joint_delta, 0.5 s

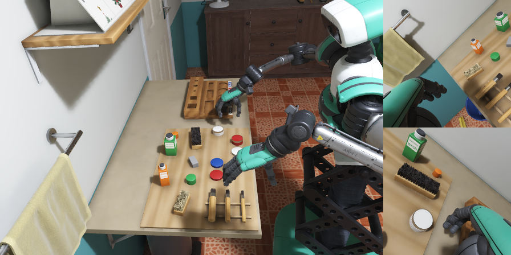R joints 60 57 -64 124 39 -74 58, 485 -153 82, 0 0 -100, 99 10 0, 62, tips 15 8 125, 24 85 126, 6 86 126, -10 40 66, -21 39 60. L joints 102 122 -72 134 95 -71 14, 332 420 264, 0 0 -100, -100 0 0, 96, tips 15 12 123, 21 -106 124, 4 -106 125, -13 -107 122, -28 -104 102. Torso joints 239. Base. Camera 286 1014 857, 26 -77 -58, -96 -26 -8

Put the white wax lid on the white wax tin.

R503314425501394383597501t500500500i500500500m500500500r500500500l500499499 L500500500500501500500500 B500500500
